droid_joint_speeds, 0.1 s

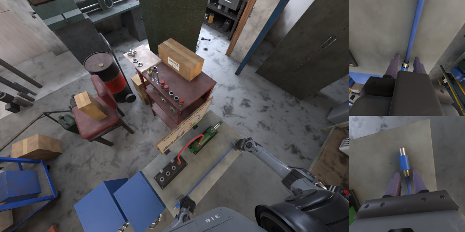R joints -14 43 -19 60 -21 -30 -68, 237 -577 17, 10 -26 -96, -93 -36 -1, 34. L joints -15 5 -75 68 30 -66 -20, 13 -5 15, -6 14 -99, -93 -37 0, 40. Torso joints 756. Base. Camera 218 -20 1028, 40 -14 -90, -33 -95 0

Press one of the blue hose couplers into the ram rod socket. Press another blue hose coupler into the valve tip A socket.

[-0.01, 0.00, 0.00, 0.01, 0.00, 0.00, 0.00, 1.00, 0.00, 0.00, 0.00, 0.00, 0.00, 0.00, 0.00, 1.00, 0.000, 0.000, 0.000, 0.00]
